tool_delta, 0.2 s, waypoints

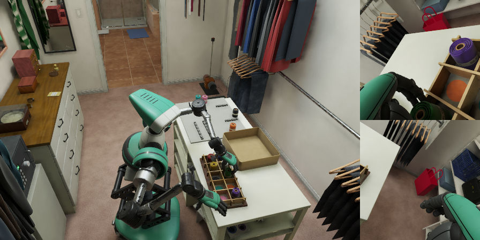R 137 1009 682, 0 100 0, 100 0 -2, 96, tips 15 -12 123, 21 106 124, 4 106 125, -13 107 122, -28 104 102. L 304 1204 1079, 2 100 4, -93 1 36, 35, tips 15 -20 125, 24 -70 125, 6 -71 125, -9 -40 65, -21 -39 58. Base. Camera 1293, 0 60 80, 100 0 0

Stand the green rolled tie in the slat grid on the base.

R500500500 L500500508500500500498t500499500i500501500m500501500r500500500l500500500 B500500500
